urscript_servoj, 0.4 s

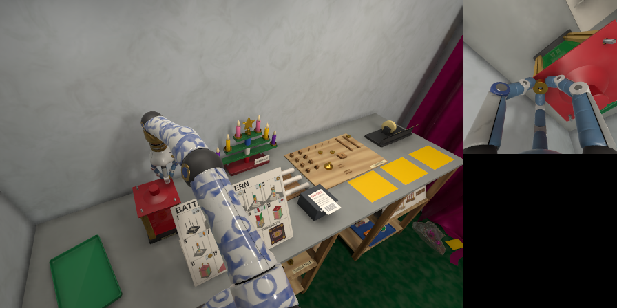R joints 2 66 21 40 -19 77 -99, 698 58 201, -1 0 -100, -36 93 0, 20, tips 0 -17 146, 17 9 146, -15 9 146. Torso joints 580. Base. Camera 16 113 857, 68 -34 -65, -45 -89 0
servoj([0.0316, 1.1439, 0.3691, 0.6926, -0.3394, 1.3524, -1.7313])
rq_move(220)
set_thumb([0.000, -0.017, 0.146])
set_index([0.017, 0.009, 0.146])
set_middle([-0.015, 0.009, 0.146])
set_torso([0.580])
set_base([0.000, 0.000, 0.0000])

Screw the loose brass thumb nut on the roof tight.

servoj([-0.0131, 1.1156, 0.2208, 0.7231, -0.2026, 1.3239, -0.8479])
rq_move(247)
set_thumb([0.000, -0.006, 0.141])
set_index([0.003, 0.002, 0.139])
set_middle([-0.003, 0.000, 0.139])
set_base([0.000, 0.000, -0.0001])
